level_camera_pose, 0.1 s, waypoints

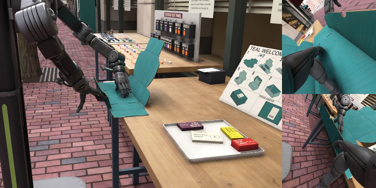R -211 411 1157, 3 100 5, 49 -6 87, 81, tips 13 -31 89, 17 110 90, 3 111 91, -10 111 88, -26 105 70. L -103 438 1433, 1 100 -2, -32 2 95, 81, tips 13 31 89, 17 -111 90, 4 -111 91, -10 -111 88, -26 -105 69. Base. Camera 1236, 0 29 96, 100 -1 0
R447603539503600505549494587081t500500500i500500500m500500500r500500500l500500500 L474610608501600498468502595081t500500500i500500500m500500500r500500500l500500500 B500500500

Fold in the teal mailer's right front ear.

R451602540506600508552490585081m499500500l500501500 L474612609500600500468500595081t500497503i500501500m499506504
